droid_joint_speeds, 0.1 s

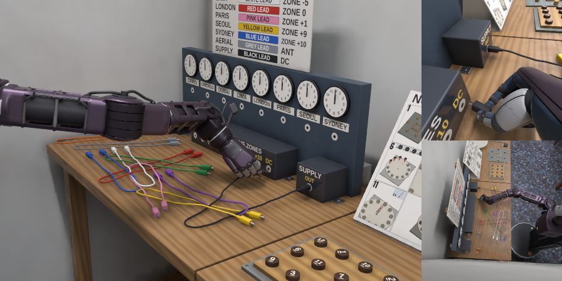R joints 81 24 -94 56 42 -70 149, 717 -209 27, 62 18 -76, 6 -98 -18, 2, tips 17 29 104, 13 48 106, 6 37 52, -9 36 47, -18 35 43. Torso joints 565. Base. Camera 92 -1223 492, 42 86 -31, 90 -44 0

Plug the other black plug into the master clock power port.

[-0.01, -0.14, 0.01, -0.23, -0.03, 0.01, 0.02, 1.00, 0.000, 0.000, 0.000, 0.000, 0.000, 0.000, 0.000, 0.000, 0.000, 0.000, 0.000, 0.000, 0.000, 0.000, 0.000, 0.000, 0.000, 0.000, 0.00]
